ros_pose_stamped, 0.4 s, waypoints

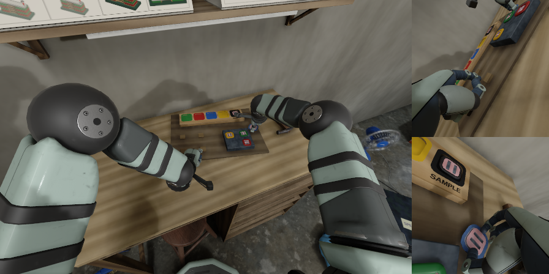R 674 -319 14, -3 1 -100, 84 -54 -3, 18, tips 14 18 91, 14 60 91, 5 37 54, -8 34 48. L 494 -23 37, 27 -6 -96, -91 30 -27, 0, tips 27 -65 79, 24 -93 102, 5 -34 54, -8 -32 49. Base. Head -8 48. Camera 134 -13 591, 66 -9 -75, -14 -99 0
right_pose: {position: {x: 0.6737, y: -0.3187, z: 0.0139}, orientation: {x: -0.876, y: -0.482, z: 0.010, w: 0.011}}
right_gripper: {position: 0.0179}
right_thumb: {thumb_x: 0.0136, thumb_y: 0.0182, thumb_z: 0.0905}
right_index: {index_x: 0.0139, index_y: 0.0602, index_z: 0.0911}
right_middle: {middle_x: 0.0053, middle_y: 0.0373, middle_z: 0.0538}
right_ring: {ring_x: -0.0082, ring_y: 0.0342, ring_z: 0.0485}
left_pose: {position: {x: 0.4944, y: -0.0227, z: 0.0367}, orientation: {x: -0.583, y: 0.800, z: -0.103, w: 0.094}}
left_gripper: {position: 0.0000}
left_thumb: {thumb_x: 0.0273, thumb_y: -0.0654, thumb_z: 0.0794}
left_index: {index_x: 0.0243, index_y: -0.0927, index_z: 0.1019}
left_middle: {middle_x: 0.0047, middle_y: -0.0337, middle_z: 0.0540}
left_ring: {ring_x: -0.0080, ring_y: -0.0317, ring_z: 0.0490}
base: {forward: 0.0000, left: 0.0000, turn_left: 0.000}
head: {pan: -0.139, tilt: 0.837}

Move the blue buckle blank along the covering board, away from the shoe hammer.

right_pose: {position: {x: 0.6663, y: -0.2995, z: 0.0466}, orientation: {x: -0.854, y: -0.520, z: 0.011, w: 0.011}}
right_gripper: {position: 0.0028}
right_thumb: {thumb_x: 0.0141, thumb_y: 0.0251, thumb_z: 0.0886}
right_index: {index_x: 0.0150, index_y: 0.0530, index_z: 0.0888}
right_middle: {middle_x: 0.0053, middle_y: 0.0381, middle_z: 0.0529}
right_ring: {ring_x: -0.0082, ring_y: 0.0360, ring_z: 0.0466}
left_pose: {position: {x: 0.4931, y: -0.0222, z: 0.0355}, orientation: {x: -0.583, y: 0.800, z: -0.103, w: 0.094}}
left_thumb: {thumb_x: 0.0270, thumb_y: -0.0651, thumb_z: 0.0797}
left_middle: {middle_x: 0.0050, middle_y: -0.0339, middle_z: 0.0547}
left_ring: {ring_x: -0.0081, ring_y: -0.0318, ring_z: 0.0489}
